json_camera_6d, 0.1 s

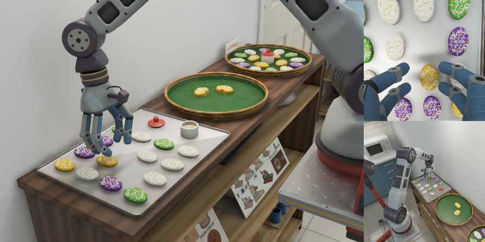R -162 52 958, 17 92 37, -60 39 -70, 44, tips 18 -30 147, 18 30 147, -18 31 147, -18 -31 146. Camera 544, -3 -89 -46
{"arm": {"position": [-0.162, 0.052, 0.958], "rotation": [0.781, 0.102, -0.616, -0.602, 0.389, -0.698], "gripper": 0.044, "thumb": [0.018, -0.030, 0.147], "index": [0.018, 0.030, 0.147], "middle": [-0.018, 0.031, 0.147], "ring": [-0.018, -0.031, 0.146]}}

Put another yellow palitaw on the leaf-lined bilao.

{"arm": {"position": [-0.166, 0.068, 0.959], "rotation": [0.817, 0.079, -0.572, -0.552, 0.396, -0.734], "gripper": 0.044, "thumb": [0.018, -0.030, 0.147], "index": [0.018, 0.030, 0.147], "middle": [-0.018, 0.031, 0.147], "ring": [-0.018, -0.031, 0.146]}}
